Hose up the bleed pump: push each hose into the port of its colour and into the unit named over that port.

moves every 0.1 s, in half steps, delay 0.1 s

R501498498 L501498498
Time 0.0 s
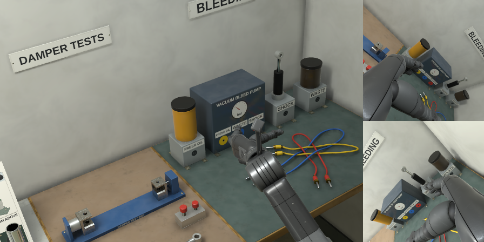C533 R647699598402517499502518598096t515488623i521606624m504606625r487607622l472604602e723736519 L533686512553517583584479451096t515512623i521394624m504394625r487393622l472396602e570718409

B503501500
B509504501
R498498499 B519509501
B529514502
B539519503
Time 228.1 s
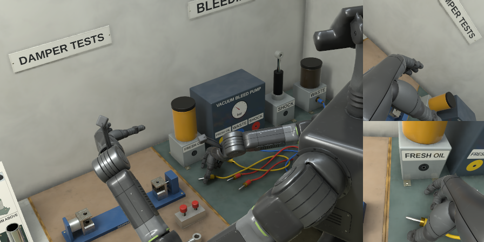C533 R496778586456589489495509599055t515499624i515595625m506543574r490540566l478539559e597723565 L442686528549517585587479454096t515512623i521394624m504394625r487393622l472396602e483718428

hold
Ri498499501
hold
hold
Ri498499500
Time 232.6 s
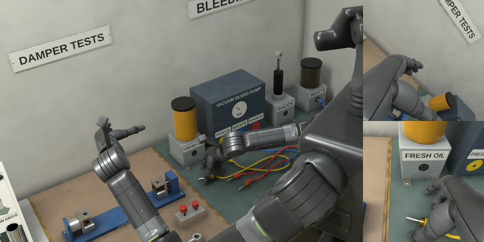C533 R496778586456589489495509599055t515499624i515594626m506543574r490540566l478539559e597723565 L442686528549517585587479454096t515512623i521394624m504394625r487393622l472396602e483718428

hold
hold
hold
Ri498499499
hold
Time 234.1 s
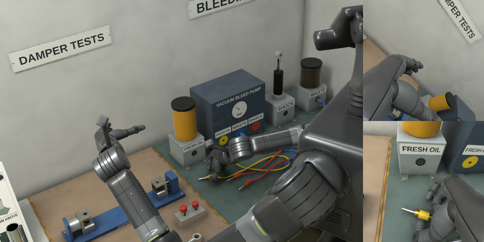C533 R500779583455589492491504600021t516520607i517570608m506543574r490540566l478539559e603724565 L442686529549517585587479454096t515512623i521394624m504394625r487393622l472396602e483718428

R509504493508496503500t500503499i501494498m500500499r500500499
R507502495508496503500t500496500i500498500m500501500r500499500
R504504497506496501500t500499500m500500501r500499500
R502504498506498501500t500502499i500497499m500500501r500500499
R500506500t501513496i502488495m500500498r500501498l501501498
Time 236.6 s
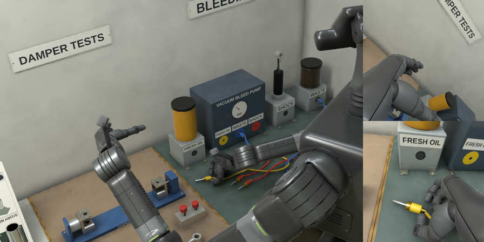C533 R502783582454589496488498599013t517527606i517568608m506543575r490540566l479539560e604726563 L442686528549517585587479454096t515512623i521394624m504394625r487393622l472396602e483718428

hold
hold
hold
hold
hold
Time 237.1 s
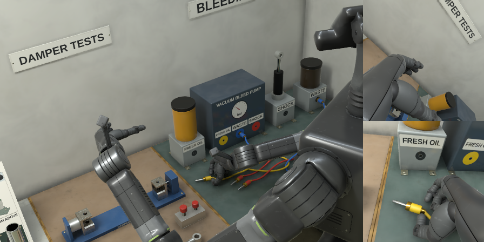C533 R502783582454589496488498599014t517527606i517568608m506543575r490540566l479539560e604726563 L442686528549517585587479454096t515512623i521394624m504394625r487393622l472396602e483718428

hold
Rt500497503
hold
hold
hold
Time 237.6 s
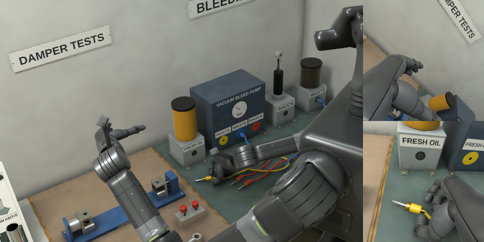C533 R502783582454589496488498599014t517527607i517568608m506543575r490540566l479539560e604726563 L442686528549517585587479454096t515512623i521394624m504394625r487393622l472396602e483718428

hold
Rt500496502
hold
Rt499496502
hold
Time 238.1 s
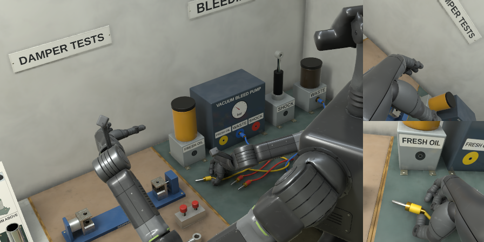C533 R502783583454589496488498599015t517526606i517568608m506543575r490540566l479539560e604726563 L442686528549517585587479454096t515512623i521394624m504394625r487393622l472396602e483718428

Rt499497503
hold
hold
hold
hold
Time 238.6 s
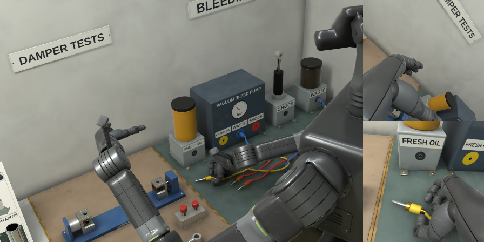C533 R502783583454589496488498599014t517526607i517568608m506543575r490540566l479539560e604726563 L442686528549517585587479454096t515512623i521394624m504394625r487393622l472396602e483718428

hold
hold
hold
hold
hold
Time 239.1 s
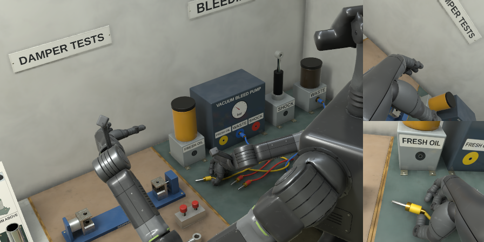C533 R502783583454589496488498599014t517526607i517568608m506543575r490540566l479539560e604726563 L442686528549517585587479454096t515512623i521394624m504394625r487393622l472396602e483718428

hold
hold
hold
hold
hold
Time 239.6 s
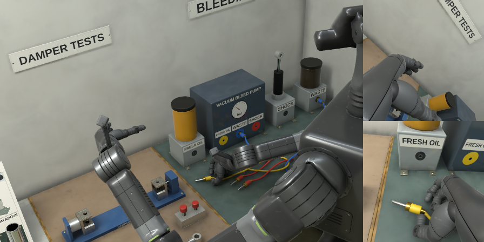C533 R502783583454589496488498599014t517526607i517568608m506543575r490540566l479539560e604726563 L442686528549517585587479454096t515512623i521394624m504394625r487393622l472396602e483718428

hold
Rt500497502
hold
hold
hold
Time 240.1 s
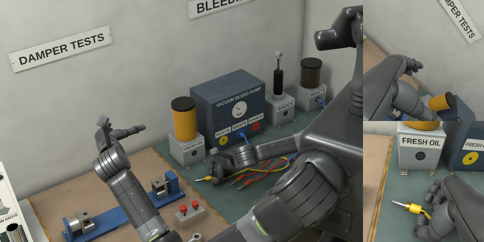C533 R502783583454589496488498599014t517526606i517568608m506543575r490540566l479539560e604726563 L442686528549517585587479454096t515512623i521394624m504394625r487393622l472396602e483718428

Rt499498501
hold
hold
hold
hold
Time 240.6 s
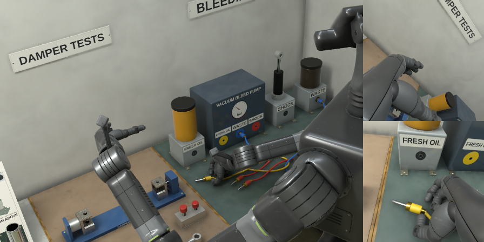C533 R501783582454589496488498599014t517526606i517568608m506543575r490540566l479539560e604726563 L442686528549517585587479454096t515512623i521394624m504394625r487393622l472396602e483718428

hold
hold
Rt499498501
hold
hold
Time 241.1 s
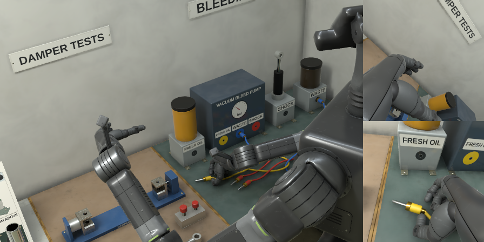C533 R501783582454589496488498599014t517526605i517568608m506543575r490540566l479539560e604726563 L442686528549517585587479454096t515512623i521394624m504394625r487393622l472396602e483718428

hold
Rt500499501
Rt500503500i500496498m500500499r500500499l500501499
R500504498t501507499i502491497m500500497r500500497l500500497
R497502496t501511498i502488496
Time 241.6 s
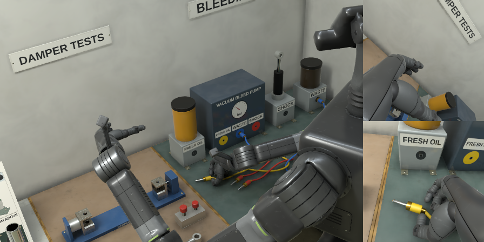C533 R501783582454589496488498599012t517527604i518566607m506543574r490540566l479539559e604726563 L442686528549517585587479454096t515512623i521394624m504394625r487393622l472396602e483718428

R491500495t500498503i499504502m500500501r500500501l500500501
R487498494t499493503l500500502
R491498495t499490504i498509503
Rt499492503i499503501
Rt499493503i500501500
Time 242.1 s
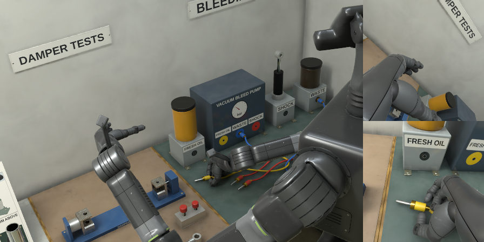C533 R499783582454589497489498599013t518527606i517568608m506543574r490540566l479539559e602726562 L442686529549517585587479454096t515512623i521394624m504394625r487393622l472396602e483718428

R502498498
Ri500499500
hold
hold
hold
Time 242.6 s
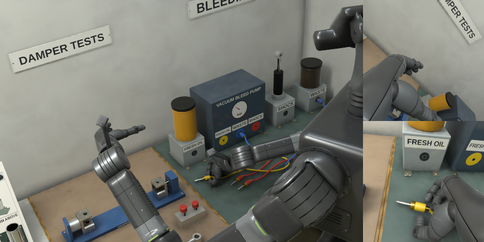C533 R499783582454589497489498599016t517524607i517567608m506543574r490540566l479539559e602726562 L442686529549517585587479454096t515512623i521394624m504394625r487393622l472396602e483718428

Rt499498500
Rt499499500
hold
Rt499500500
hold
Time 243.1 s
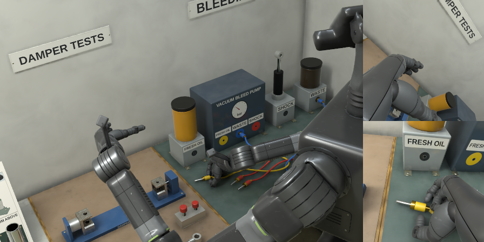C533 R499783581454589497489498599016t517524607i517567608m506543574r490540566l479539559e602726562 L442686529549517585587479454096t515512623i521394624m504394625r487393622l472396602e483718428

hold
Rt498500500
Rt498501500
hold
hold
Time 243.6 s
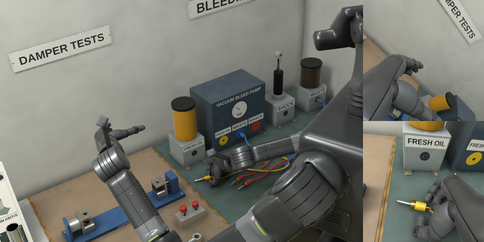C533 R499783581454589497489498599015t517525607i517567608m506543574r490540566l479539559e602726562 L442686528549517585587479454096t515512623i521394624m504394625r487393622l472396602e483718428

hold
Rt499501499
hold
hold
hold
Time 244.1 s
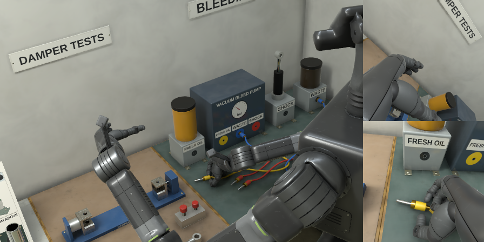C533 R499783581454589497489498599014t517526606i517567608m506543574r490540566l479539559e602726562 L442686529549517585587479454096t515512623i521394624m504394625r487393622l472396602e483718428

hold
hold
hold
hold
hold
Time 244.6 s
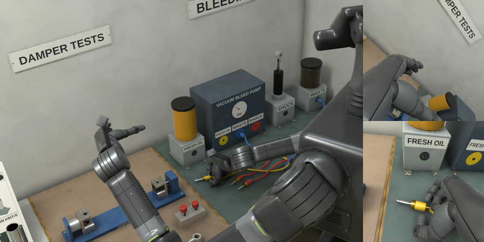C533 R499783581454589497489498599014t517526606i517567608m506543574r490540566l479539559e602726562 L442686529549517585587479454096t515512623i521394624m504394625r487393622l472396602e483718428

hold
hold
hold
hold
hold
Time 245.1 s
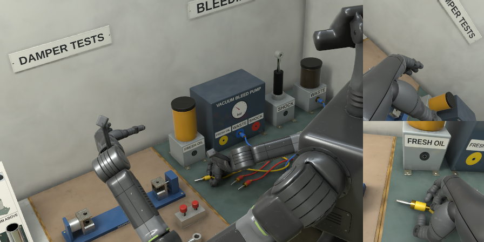C533 R499783581454589497489498599014t517526606i517567608m506543574r490540566l479539559e602726562 L442686529549517585587479454096t515512623i521394624m504394625r487393622l472396602e483718428

Rt500501500
hold
Rt501500500
hold
hold
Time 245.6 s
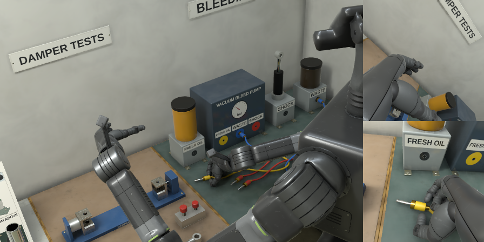C533 R499783581454589497489498599013t517527605i517567608m506543574r490540566l479539559e602726562 L442686529549517585587479454096t515512623i521394624m504394625r487393622l472396602e483718428

Rt500500501
hold
hold
hold
Rt500499501
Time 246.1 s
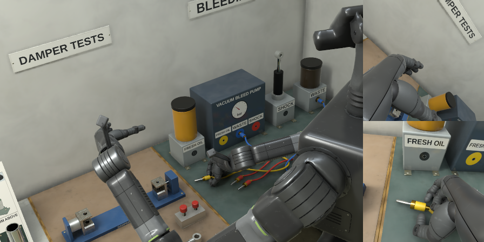C533 R499783581454589497489498599013t517527606i517567608m506543574r490540566l479539559e602726562 L442686529549517585587479454096t515512623i521394624m504394625r487393622l472396602e483718428

hold
hold
hold
Rt499499500
hold
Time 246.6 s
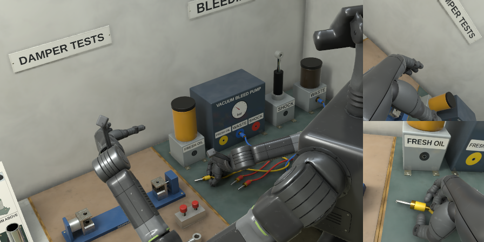C533 R499783581454589497489498599013t517527606i517567608m506543574r490540566l479539559e602726562 L442686529549517585587479454096t515512623i521394624m504394625r487393622l472396602e483718428

hold
hold
Rt500499501
hold
hold
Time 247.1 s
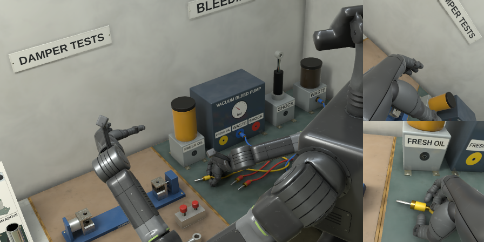C533 R499783581454589497489498599014t517527606i517567608m506543574r490540566l479539559e602726562 L442686529549517585587479454096t515512623i521394624m504394625r487393622l472396602e483718428

hold
Rt499498501
hold
hold
hold
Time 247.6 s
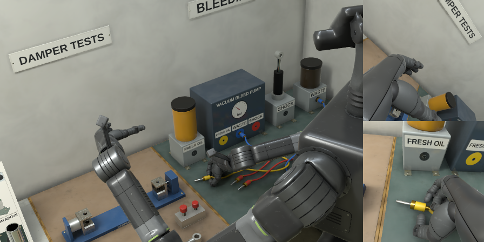C533 R499783581454589497489498599014t517526607i517567608m506543574r490540566l479539559e602726562 L442686529549517585587479454096t515512623i521394624m504394625r487393622l472396602e483718428

hold
hold
Rt500498500
hold
hold
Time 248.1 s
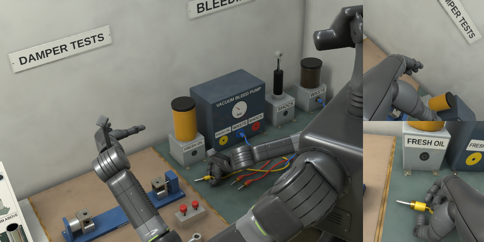C533 R499783581454589497489498599014t517526606i517567608m506543574r490540566l479539559e602726562 L442686529549517585587479454096t515512623i521394624m504394625r487393622l472396602e483718428

R498498498t500502500
R494498497t500505499i501494498m500500499r500500499l500500499
R492498497t501513496i503487494m500500497r500500497l501501498
R490498499t502520491i504480489m500500497l501500497
R492496497t502517492i503484491m500500497r500500497l501501497
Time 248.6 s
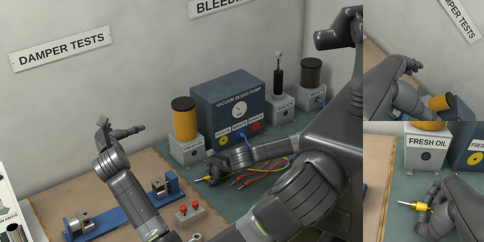C533 R498783581454589497489498599003t518533604i519559605m506543571r490540564l479539557e601726562 L442686529549517585587479454096t515512623i521394624m504394625r487393622l472396602e483718428

R494496497t500495502i498507503m500500503r500500502l500500502
R498498498t500494502i498508504m500500502r500500502l500500502
Rt500492503i498508504m500500502
Rt500496501i499503501m500501502r500500501l500500501
Rt500499501i500499500r500500501
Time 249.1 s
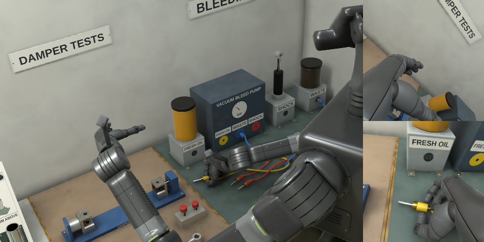C533 R497783581454589497489498599012t518528607i517567609m506543573r490540565l479539559e600726561 L442686529549517585587479454096t515512623i521394624m504394625r487393622l472396602e483718428

Rt500503499i501496498m500500501
Rt500507497i501492496m500500497r500501498l500500498
Rt500511495i502489495r500500497
Rt500499501i500502501m500500502r500500501l500500501
Rt500495502m500500503
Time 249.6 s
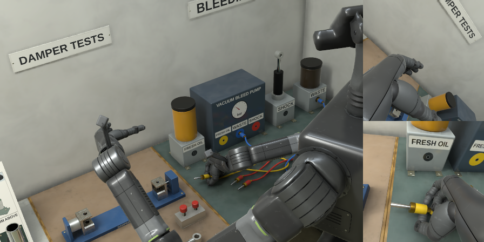C533 R497783581454589497489498599000t518535604i519558605m506543572r490540564l478539558e600727561 L442686529549517585587479454096t515512623i521394624m504394625r487393622l472396602e483718428

hold
hold
hold
hold
hold
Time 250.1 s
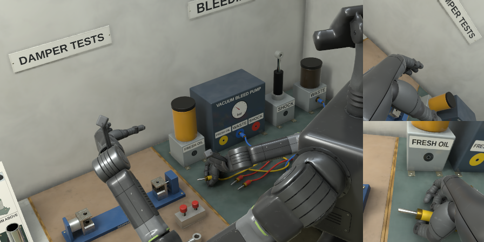C533 R497783581454589497489498599010t518529606i518565608m506544574r490540566l478539560e600726561 L442686529549517585587479454096t515512623i521394624m504394625r487393622l472396602e483718428

hold
hold
Rt500499501
Rt499499501
hold
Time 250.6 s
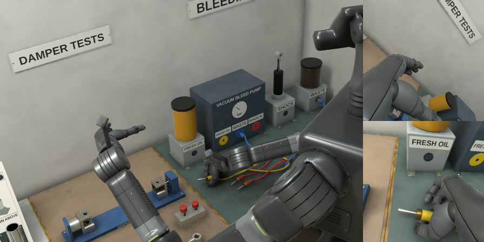C533 R497783581454589497489498599010t518529606i518565608m506544574r490540566l478539560e600726561 L442686529549517585587479454096t515512623i521394624m504394625r487393622l472396602e483718428

hold
hold
hold
hold
hold
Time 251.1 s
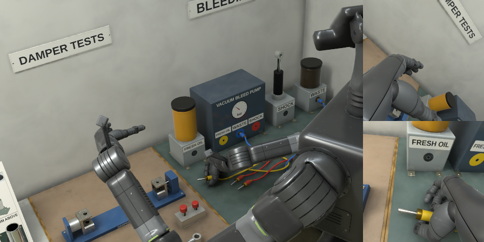C533 R497783581454589497489498599010t518529606i518565608m506544574r490540566l478539560e600726561 L442686529549517585587479454096t515512623i521394624m504394625r487393622l472396602e483718428

Rt499498501
hold
hold
hold
hold
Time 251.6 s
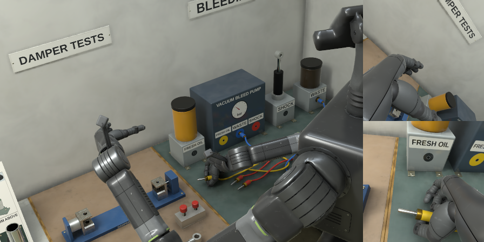C533 R497783581454589497489498599010t517529607i518565608m506544574r490540566l478539560e600726561 L442686529549517585587479454096t515512623i521394624m504394625r487393622l472396602e483718428

hold
hold
hold
hold
hold
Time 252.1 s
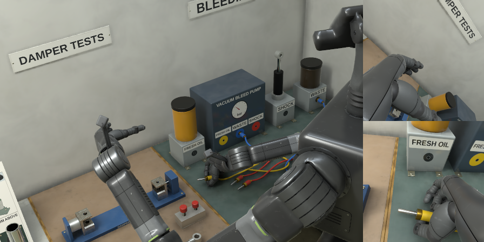C533 R497783581454589497489498599010t517529607i518565608m506544574r490540566l478539560e600726561 L442686529549517585587479454096t515512623i521394624m504394625r487393622l472396602e483718428

hold
hold
hold
hold
Rt500499500
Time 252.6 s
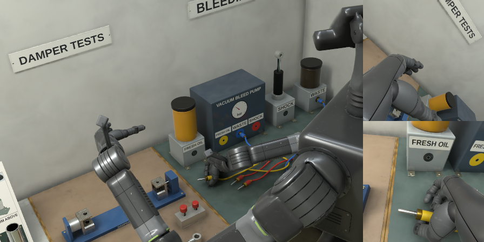C533 R497783581454589497489498599010t517529607i518565608m506544574r490540566l478539560e600726561 L442686529549517585587479454096t515512623i521394624m504394625r487393622l472396602e483718428

hold
hold
hold
hold
hold
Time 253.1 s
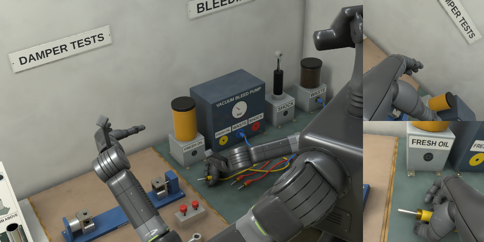C533 R497783581454589497489498599010t518529606i518565608m506544574r490540566l478539560e600726561 L442686529549517585587479454096t515512623i521394624m504394625r487393622l472396602e483718428

Rt499499500
Rt499499501
hold
Rt499499501
hold
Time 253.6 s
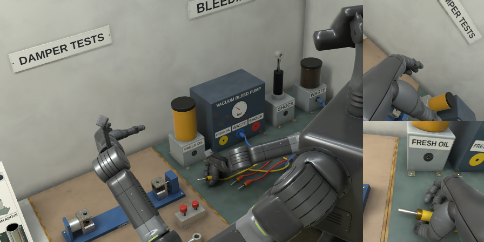C533 R497783581454589497489498599010t517529606i518565608m506544574r490540566l478539560e600726561 L442686529549517585587479454096t515512623i521394624m504394625r487393622l472396602e483718428

hold
hold
hold
hold
hold
